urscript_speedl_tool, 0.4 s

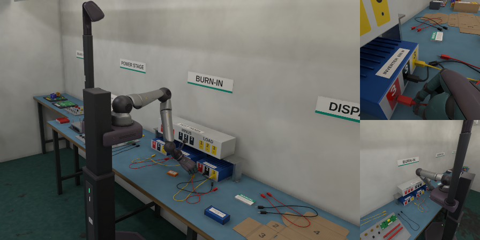R 145 857 1667, 41 83 39, 68 0 -73, 0, tips 14 42 124, 19 53 126, 7 44 67, -10 40 59, -21 40 54. Base. Camera 887, 2 29 96, 100 -5 0

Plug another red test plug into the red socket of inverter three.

speedl(in_tool([0.026, -0.007, 0.012, 0.00, 0.00, 0.00]), a=5)
rq_move(255)
set_thumb([0.001, 0.016, -0.008])
set_index([0.003, -0.017, -0.010])
set_middle([0.000, 0.003, -0.007])
set_ring([-0.001, 0.003, -0.006])
set_little([-0.001, 0.003, -0.006])
set_base([-0.001, 0.000, -0.001])
